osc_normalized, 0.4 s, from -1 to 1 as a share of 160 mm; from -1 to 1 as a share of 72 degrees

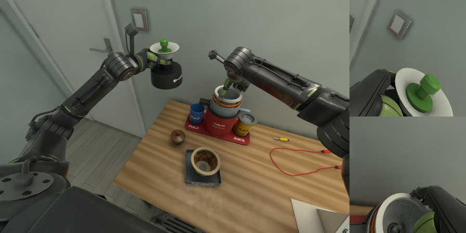R 645 -20 240, 5 10 -99, 89 -45 0, 96, tips 16 -19 120, 21 111 121, 4 110 123, -12 106 122, -28 104 102. L 604 270 369, 70 -63 -34, -67 -74 0, 52, tips 15 -13 124, 24 -79 126, 6 -80 125, -10 -43 56, -22 -41 51. Base. Head 21 47. Camera 99 31 614, 64 24 -73, 36 -93 0

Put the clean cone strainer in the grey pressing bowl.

[-0.001, -0.002, -0.045, 0.000, 0.000, 0.000, -1.00, -0.010, 0.005, -0.003, 0.000, 0.000, 0.000, 0.000, 0.000, 0.000, 0.005, -0.012, 0.005, 0.000, 0.000, 0.000, 0.000, 0.000, 0.000, 0.000, 0.000, 0.000, 0.22, 0.000, 0.000, 0.000, 0.000, 0.000, 0.000, 0.000, 0.000, 0.000, 0.000, 0.000, 0.000, 0.000, 0.000, 0.000, 0.000, 0.000, 0.000, 0.000, 0.000]
